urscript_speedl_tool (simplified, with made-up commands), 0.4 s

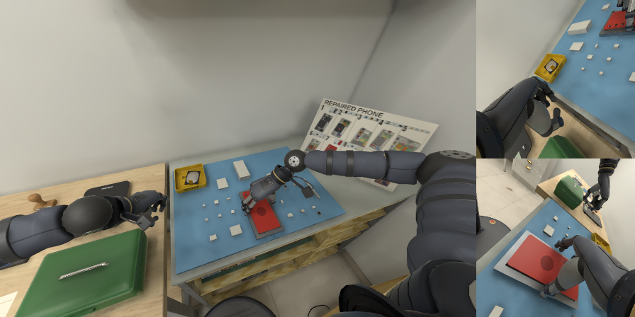R 81 537 313, -4 100 -2, -95 -5 -31, 96, tips 14 -9 124, 24 103 125, 6 101 126, -10 41 61, -22 40 55. L -258 489 254, 0 100 0, -20 0 -98, 6, tips 18 -32 106, 18 -61 108, 7 -43 74, -10 -40 66, -21 -39 59. Base. Camera 1457, 0 68 73, 100 0 0

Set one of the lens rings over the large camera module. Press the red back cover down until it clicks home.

right: speedl(in_tool([0.000, 0.000, -0.007, 0.00, 0.00, 0.00]), a=5)
right: rq_move(0)
right: set_thumb([0.000, 0.000, 0.000])
right: set_index([0.000, 0.000, 0.000])
right: set_middle([0.000, 0.000, 0.000])
right: set_ring([0.000, 0.000, 0.004])
right: set_little([0.002, -0.002, 0.004])
left: speedl(in_tool([0.000, 0.000, 0.000, 0.00, 0.00, 0.00]), a=5)
left: rq_move(239)
left: set_thumb([0.000, 0.000, 0.000])
left: set_index([0.000, 0.000, 0.000])
left: set_middle([0.000, 0.000, 0.000])
left: set_ring([0.000, 0.000, 0.000])
left: set_little([0.000, 0.000, 0.000])
set_base([0.000, 0.000, 0.000])
